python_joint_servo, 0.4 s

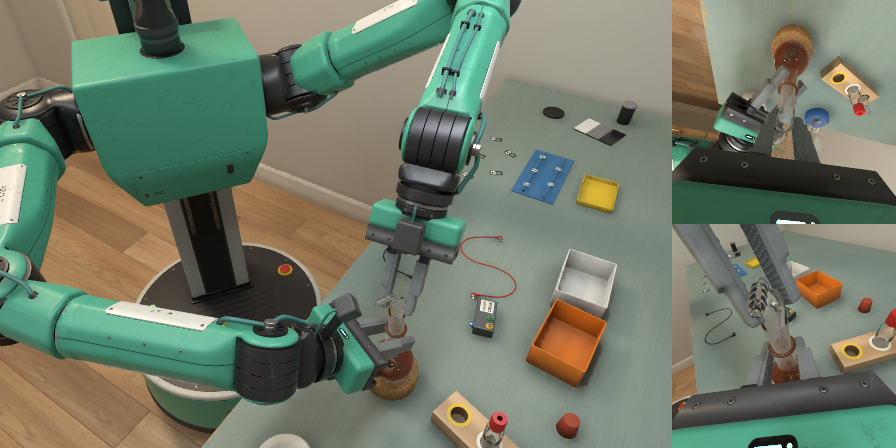R joints 88 7 -87 63 -37 51 -65, 662 202 109, -17 89 -42, 98 18 -1, 28. L joints -45 139 51 97 123 -51 -4, 662 198 185, 35 -35 -87, 71 71 0, 22. Torso joints 445. Camera 1034 -20 713, -69 25 -68, 35 94 -1
right.servo_j([1.532, 0.125, -1.516, 1.102, -0.652, 0.886, -1.141])
right.gripper.move(0.028)
left.servo_j([-0.786, 2.424, 0.883, 1.692, 2.155, -0.898, -0.072])
left.gripper.move(0.022)
torso.move(0.445)

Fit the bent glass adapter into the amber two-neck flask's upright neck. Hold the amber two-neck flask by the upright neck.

right.servo_j([1.533, 0.125, -1.517, 1.102, -0.653, 0.886, -1.140])
right.gripper.move(0.024)
left.servo_j([-0.797, 2.423, 0.875, 1.700, 2.143, -0.880, -0.068])
left.gripper.move(0.017)
